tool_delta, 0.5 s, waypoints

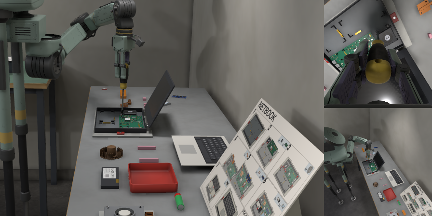R -135 406 1895, 0 100 1, 44 0 90, 31. Base. Camera 592, 1 28 96, 100 -4 0

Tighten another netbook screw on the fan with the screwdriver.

R501501503501499533491 B500500500
